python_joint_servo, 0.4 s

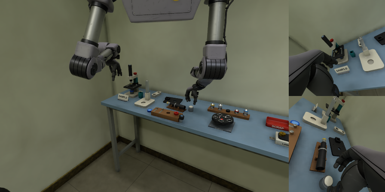R joints -20 -3 98 22 -47 -42, 323 -200 75, 0 0 -100, 87 50 0, 45, tips 15 17 124, 23 76 125, 5 77 125, -11 40 67, -27 38 60. L joints -28 17 130 13 -64 3, 331 301 256, 0 -1 -100, -99 14 -1, 96, tips 15 12 123, 26 -105 124, 5 -106 125, -16 -106 122, -40 -102 103. Torso joints 681. Base. Camera -775 1 561, 92 10 -37, 9 -100 -4
right.servo_j([-0.350, -0.045, 1.708, 0.383, -0.828, -0.730])
right.gripper.move(0.045)
right.move_thumb(0.015, 0.017, 0.124)
right.move_index(0.023, 0.076, 0.125)
right.move_middle(0.005, 0.077, 0.125)
right.move_ring(-0.011, 0.040, 0.067)
right.move_little(-0.027, 0.038, 0.060)
left.servo_j([-0.488, 0.289, 2.276, 0.234, -1.111, 0.061])
left.gripper.move(0.096)
left.move_thumb(0.015, 0.012, 0.123)
left.move_index(0.026, -0.105, 0.124)
left.move_middle(0.005, -0.106, 0.125)
left.move_ring(-0.016, -0.106, 0.122)
left.move_little(-0.040, -0.102, 0.103)
torso.move(0.681)
base.move(0.000, 0.000, 0.000)

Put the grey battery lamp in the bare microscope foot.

right.servo_j([-0.312, -0.037, 1.575, 0.425, -0.741, -0.780])
right.gripper.move(0.044)
right.move_little(-0.027, 0.037, 0.060)
